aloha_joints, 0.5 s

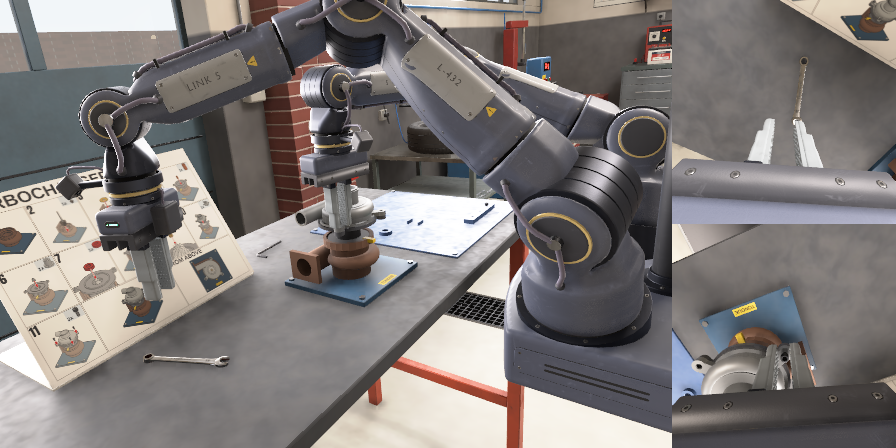R joints -19 71 59 66 116 -91 -91, 447 161 137, 0 0 -100, 25 97 0, 13. L joints -6 45 -63 65 26 75 -21, 509 481 138, 0 -1 -100, 43 -90 1, 22. Torso joints 516. Base. Camera -55 775 394, 61 -73 -32, -78 -61 -10
[-0.097, 0.788, -1.095, 1.143, 0.451, 1.309, -0.367, 0.20, -0.331, 1.233, 1.029, 1.144, 2.031, -1.591, -1.584, 0.12, 0.516, 0.000, 0.000, 0.000]

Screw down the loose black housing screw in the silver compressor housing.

[-0.097, 0.788, -1.095, 1.143, 0.450, 1.309, -0.367, 0.20, -0.312, 1.249, 1.073, 1.151, 1.998, -1.617, -2.008, 0.06, 0.516, 0.000, 0.000, 0.000]
